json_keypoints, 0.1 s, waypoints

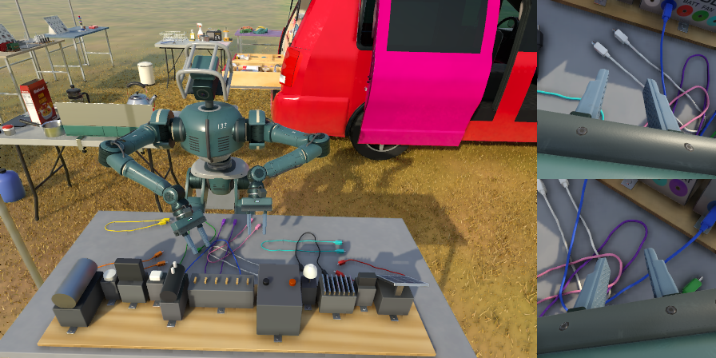R 578 12 83, 45 45 -77, 70 -71 -1, 42. L 536 210 117, 64 0 -77, 0 -100 0, 42. Base. Camera 1441 205 894, -85 4 -52, 3 100 2
{"right": {"points": [524.9, -41.9, 175.9, 556.8, 33.9, 83.2, 600.1, -10.2, 82.7]}, "left": {"points": [459.7, 209.2, 209.5, 536.5, 178.6, 117.2, 536.4, 240.5, 117.4]}, "base": [0.0, 0.0, 0.000]}

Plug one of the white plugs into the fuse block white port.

{"right": {"points": [524.7, -39.9, 176.0, 557.7, 35.2, 83.2, 600.5, -9.5, 82.9]}, "left": {"points": [460.0, 210.2, 209.0, 536.8, 179.5, 116.7, 536.7, 241.4, 116.8]}, "base": [19.3, 42.2, 0.073]}
